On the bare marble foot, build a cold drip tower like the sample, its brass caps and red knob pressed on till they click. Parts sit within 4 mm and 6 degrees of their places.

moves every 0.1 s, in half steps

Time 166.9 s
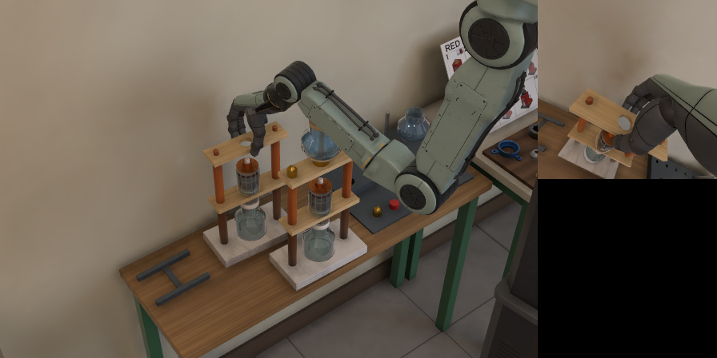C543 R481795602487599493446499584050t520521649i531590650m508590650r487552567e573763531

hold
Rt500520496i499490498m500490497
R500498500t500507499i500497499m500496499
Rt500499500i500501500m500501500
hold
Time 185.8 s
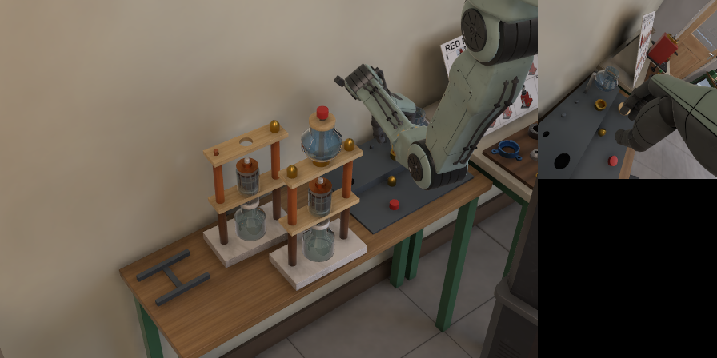C543 R573829647499600500583500557031t520531648i531581650m508581650r486548580e580761544

R544530518498518499500
R524516508498510499500
R506504502
hold
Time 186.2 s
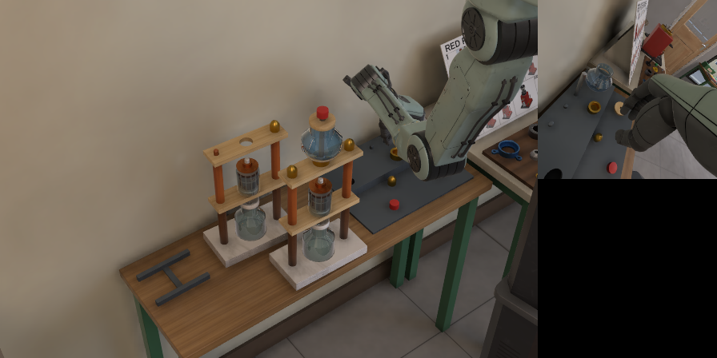C543 R577832649500600499586501551031t520531648i531581650m508581650r486548580e580760549

hold
hold
hold
R500508500e501510498
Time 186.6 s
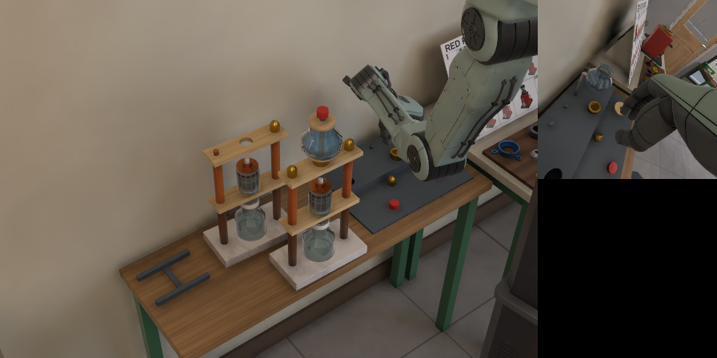C543 R577832649500600500586500551031t520531648i531581650m508581650r486548580e580760549

R500522500e501524498
R500536500e501536498
R500546500e500540500
R499552502e499540502
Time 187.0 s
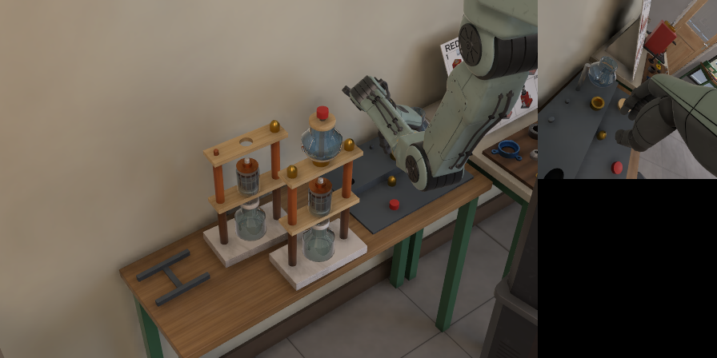C543 R577841648500600500586500551031t520531648i531581650m508581650r486548580e580767549

R499546502e500540500
R500542500e501542498
R500540500e501542498
R500540500e501542498
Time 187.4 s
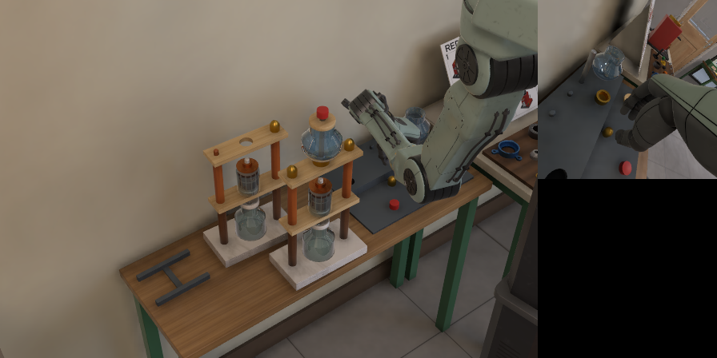C543 R577851649500600500586500551031t520531648i531581650m508581650r486548580e580776549

R500542500e501542498
R500540500e501542498
R500532500e501542496
R500518500e501532496
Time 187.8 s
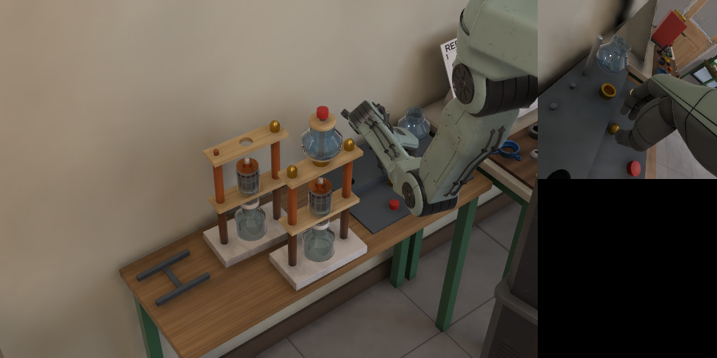C543 R577859649500600500586500551031t520531648i531581650m508581650r486548580e580785549

Re500512497
hold
hold
hold
R500500500
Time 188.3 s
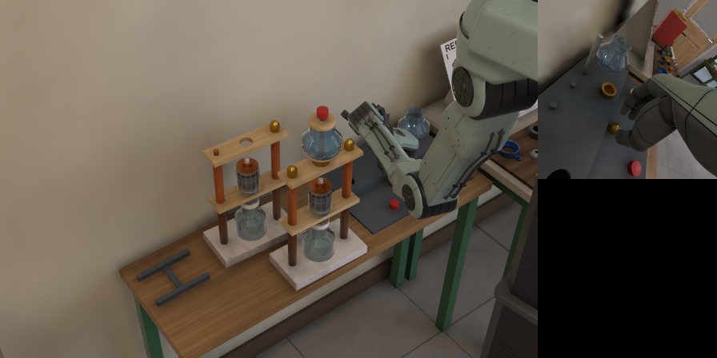C543 R577859649500600500586500551031t520531648i531581650m508581650r486548580e580787549

R500512500
R500536500503500500500
R500550500
R500548500
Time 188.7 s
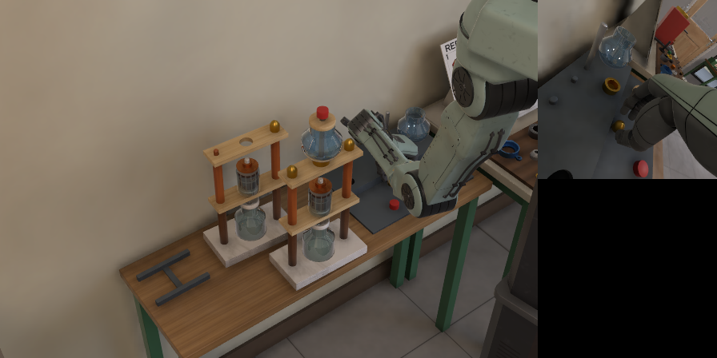C543 R577865649500600501586500551031t520531648i531581650m508581650r486548580e580786550

R500534500
hold
hold
hold
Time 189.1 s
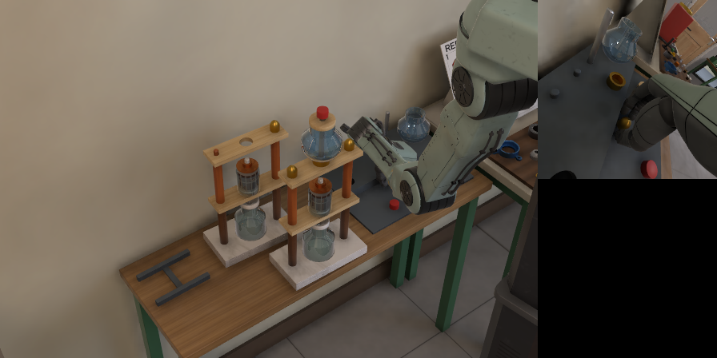C543 R577870649500600501586499551031t520531648i531581650m508581650r486548580e579786551

hold
Rt500503500i500495500m500496500
Rt500505500i500494500m500495500
Ri500494500m500495500
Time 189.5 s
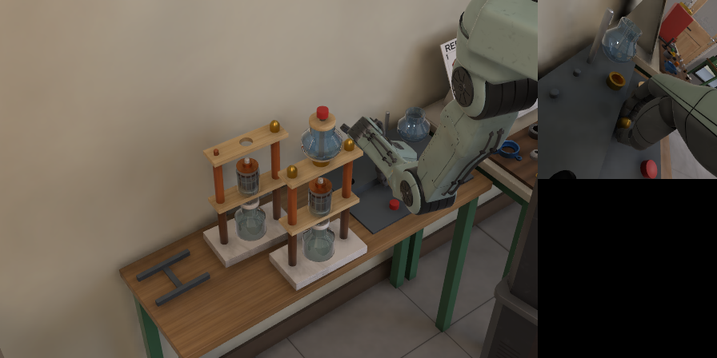C543 R577870649500600501586499551023t520534648i531576650m508577650r486548580e579786551

Rt500504501i500493500m500495500
Rt499503500i500494500m500495500
Rt500504500i500498499m500495500
Rt500500499m500495500
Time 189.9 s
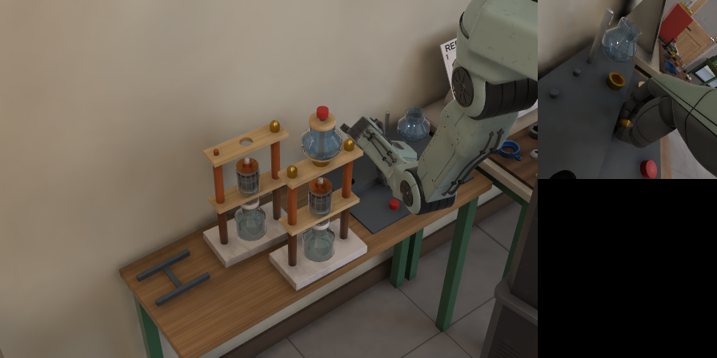C543 R577870649500600501586499551017t519536649i531572650m508572650r486548580e579786551

R500502500t501506499i499495499m500498499
Rt501513496i499492498m500496497r500500497
Rt501513497m500497498r500500496
R498488499t501514496i499493498m500496498
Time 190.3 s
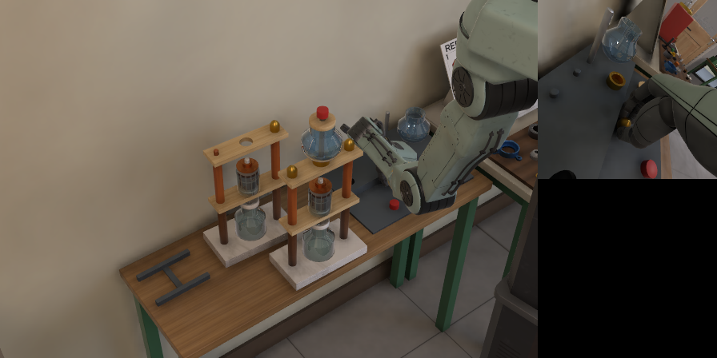C543 R577870649500600501586499551015t519537649i531570650m508572650r486548576e579786551

R498466499500498500500m500495498r500500497
R491444496499492502500t501514497r500500497
R481430485500484503500t501514496i498492497m500494497r500500497
R473424479500476503500t502516496i498491497m500493497r500501497
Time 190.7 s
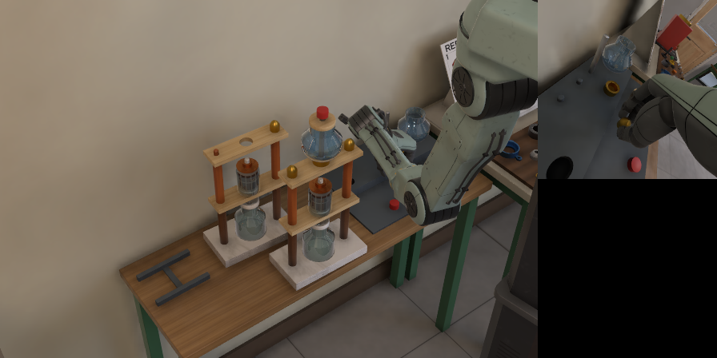C543 R574857646499600501581500559015t519537649i531571650m508572650r486548573e581788545

R467420475501470506500t502517495i498490497m500492497r500501497
R461416473501464506500t502518495r500501497
R456414469499464504500m499492496r500501497
R451414468499464504500
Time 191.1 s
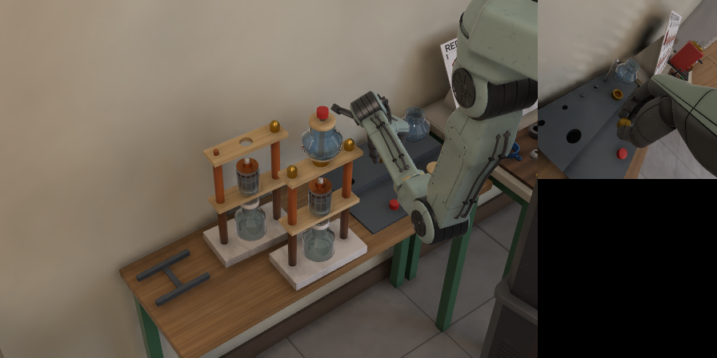C543 R565838640495600501563503578014t519538649i531570651m508572650r486550569e584791535

R447416467499464504500r500501498
R443418466500466503500
R438418466502468501500
R435422463501468498500
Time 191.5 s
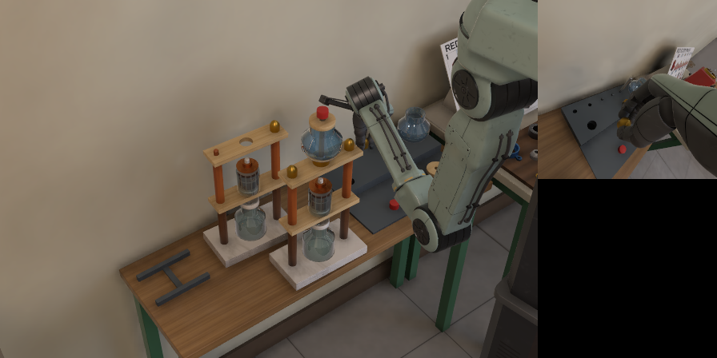C543 R554822633494600501544502590014t519538649i531570651m508572649r486551568e584792530

R432424464501470498500
R429426464501470498500
R429426464501470498500
R431426465503470500500
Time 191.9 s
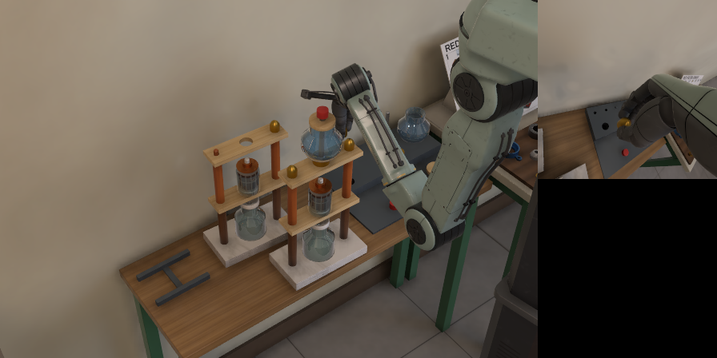C543 R537803624496600502520499598014t519538649i531570651m508572649r486551568e580791532

R432426464503470500500
R431426462501470498500
R425430463501470498500
R421436462501468498500
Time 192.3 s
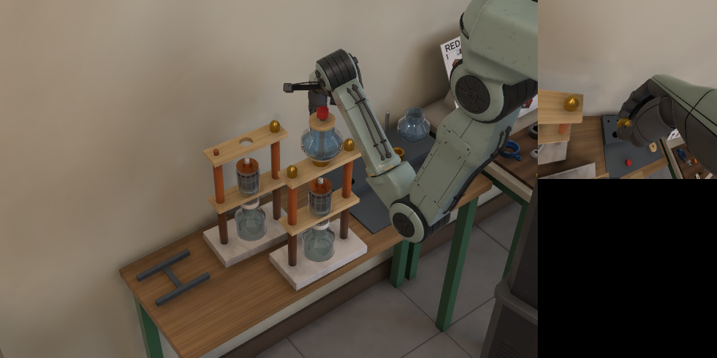C543 R522788615497600503497497600014t519538649i531570651m508572649r486551568e573789536

R416444459500466497500
R411454458498464499500
R409466458498464499500
R406476459498464499500
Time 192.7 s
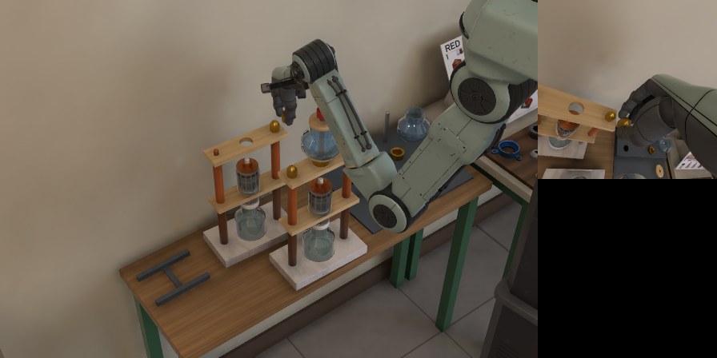C543 R502778606498600503470497595014t519538649i531570651m508572649r486551568e563786540

R403486459498462499500
R402496461498462499500
R402504461497464500500
R402506461497464500500
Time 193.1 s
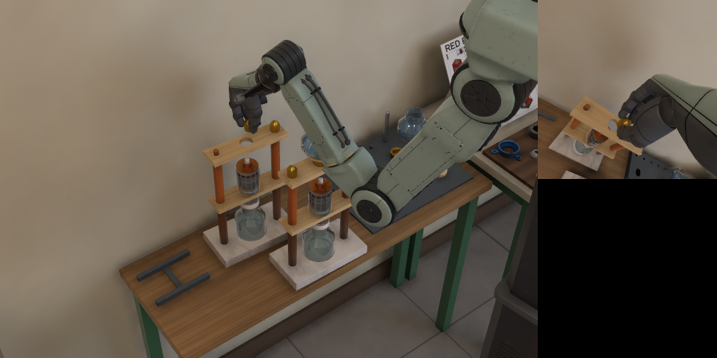C543 R481778597500600501444499583014t519538649i531570651m508572649r486551568e553782541

R405508460498464499500
R412512463500468500500
R443522476499480502500
R473528489499490502500
